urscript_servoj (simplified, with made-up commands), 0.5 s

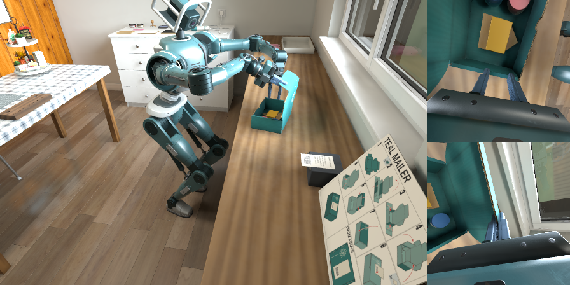R joints 101 36 -95 116 37 -68 -1, 560 -63 233, 87 20 -46, 47 -3 88, 2. L joints 89 36 -89 92 95 -82 -37, 494 124 83, -1 -17 -98, -100 4 0, 39. Torso joints 277. Base. Camera 705 -1235 694, -32 76 -56, 93 37 -4
right: servoj([1.7554, 0.6315, -1.6548, 2.0323, 0.6440, -1.1905, -0.0216])
right: rq_move(250)
left: servoj([1.5462, 0.6362, -1.5499, 1.6111, 1.6568, -1.4368, -0.6454])
left: rq_move(164)
set_torso([0.277])
set_base([0.000, 0.000, 0.0000])

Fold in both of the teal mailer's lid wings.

right: servoj([1.7984, 0.8270, -1.6007, 2.0501, 0.9646, -1.0826, -0.2290])
right: rq_move(171)
left: servoj([1.5733, 0.7507, -1.3648, 1.4268, 1.8895, -1.5324, -0.9358])
left: rq_move(163)
set_base([0.000, 0.000, 0.0001])
